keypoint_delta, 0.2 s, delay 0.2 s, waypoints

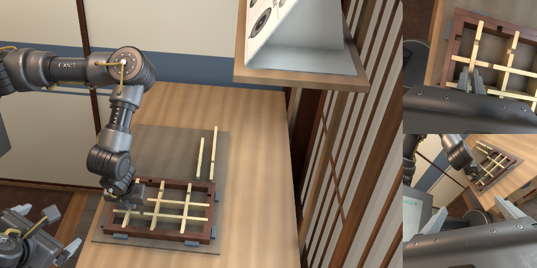R -273 691 552, 10 59 80, 84 38 -39, 110. L -177 982 874, 4 93 37, 100 0 -10, 9. Base. Camera 1804, 2 63 78, 100 -3 0

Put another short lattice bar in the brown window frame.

R500500500500499499500499499 L500500501511500499491500501 B500500500
